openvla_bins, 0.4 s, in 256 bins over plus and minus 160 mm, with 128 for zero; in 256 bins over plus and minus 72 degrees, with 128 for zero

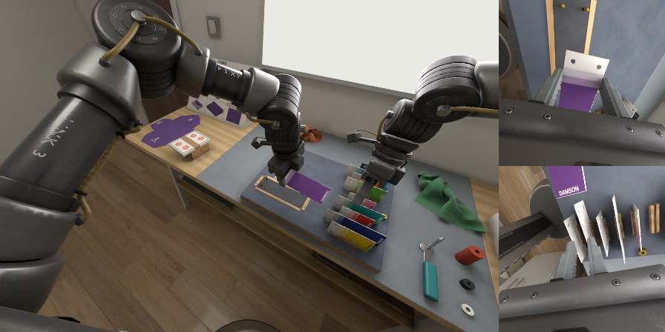R 282 83 490, -21 83 52, 62 -30 73, 18. L 123 29 597, 22 55 80, 62 -71 32, 57. Base. Camera 1351, 0 -72 -69

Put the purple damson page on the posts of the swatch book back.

135 161 134 146 132 108 41 95 133 163 110 108 133 123 128 128 128
